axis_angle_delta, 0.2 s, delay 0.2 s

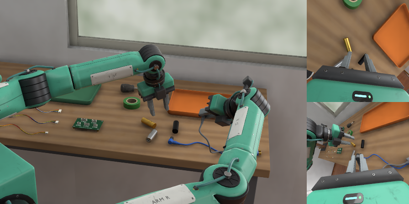R 830 -41 963, 15 83 -54, 70 -47 -53, 13. L 846 161 889, 25 3 -97, 89 -40 22, 41. Camera -264 -823 1736, 65 59 -48, 68 -73 3

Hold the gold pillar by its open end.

right position: 0.0 0.0 0.0; gripper: 0.0
left position: -1.7 3.9 -0.7; rotation: -0.63 0.32 0.71 23.6
